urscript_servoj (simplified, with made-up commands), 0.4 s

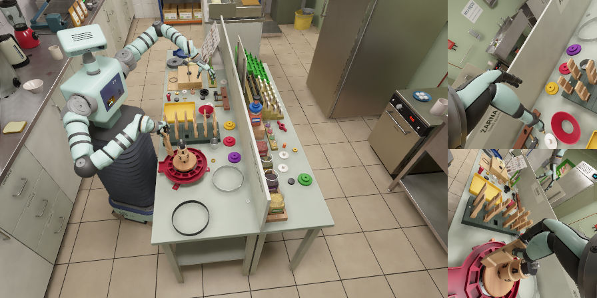R joints 51 63 -38 123 107 -73 9, 409 -125 283, 9 8 -99, 30 95 10, 6, tips 13 29 104, 18 47 106, 4 48 105. L joints 88 94 -81 113 97 -67 64, 492 344 343, 0 0 -100, -100 0 0, 81, tips 13 10 103, 18 -89 104, 3 -90 105. Torso joints 323. Base. Camera 937 -976 1221, -16 65 -74, 97 24 0
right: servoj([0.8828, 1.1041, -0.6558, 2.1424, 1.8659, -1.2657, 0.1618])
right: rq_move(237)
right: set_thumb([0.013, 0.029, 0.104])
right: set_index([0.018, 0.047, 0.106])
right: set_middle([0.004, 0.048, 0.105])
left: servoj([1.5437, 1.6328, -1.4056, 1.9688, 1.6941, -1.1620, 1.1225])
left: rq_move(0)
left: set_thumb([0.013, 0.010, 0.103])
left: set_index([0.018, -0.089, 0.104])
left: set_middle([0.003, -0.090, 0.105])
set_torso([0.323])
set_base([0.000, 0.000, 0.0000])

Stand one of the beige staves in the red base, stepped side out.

right: servoj([0.8582, 1.1259, -0.5635, 1.8225, 2.3353, -1.4716, -0.4395])
right: rq_move(255)
right: set_thumb([0.014, 0.042, 0.100])
right: set_index([0.017, 0.038, 0.102])
right: set_middle([0.004, 0.044, 0.103])
left: servoj([1.5422, 1.6308, -1.4066, 1.9671, 1.6920, -1.1609, 1.1227])
set_base([0.000, 0.000, -0.0002])
